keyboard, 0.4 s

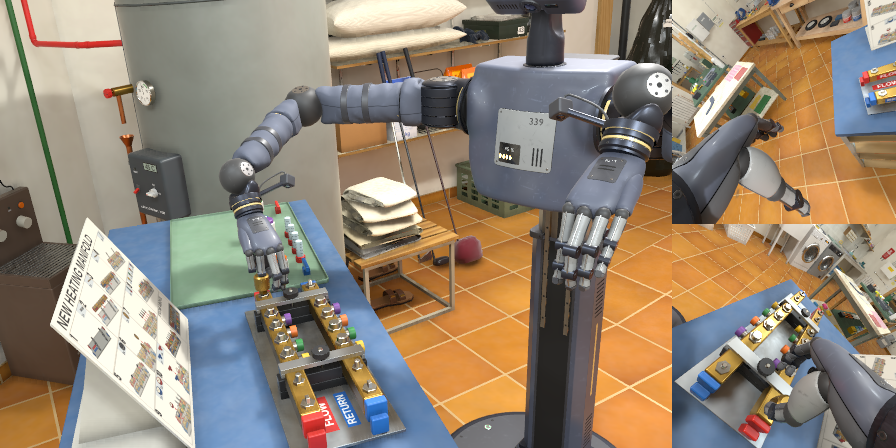R -171 578 1150, 0 100 0, 44 0 -90, 47, tips 17 12 125, 23 75 125, 6 74 125, -10 40 66, -21 39 60. L 290 374 740, 0 100 0, 70 0 71, 96, tips 15 12 123, 21 -106 124, 4 -106 125, -13 -107 122, -28 -104 102. Base. Camera 682, -3 38 93, 100 8 0

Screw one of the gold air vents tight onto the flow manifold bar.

R> a14 s20 x13 thumb -2 4 -1
